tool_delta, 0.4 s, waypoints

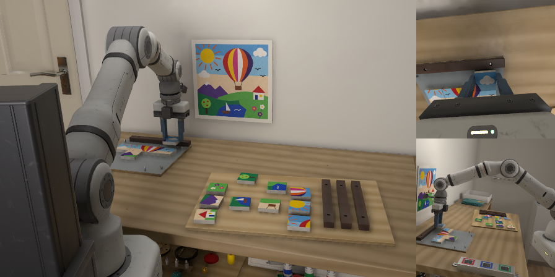R -138 513 1436, -1 100 0, 94 1 -33, 47. Base. Camera 561, -1 34 94, 100 4 0

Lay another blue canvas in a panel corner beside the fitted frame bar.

R501501512500500500494
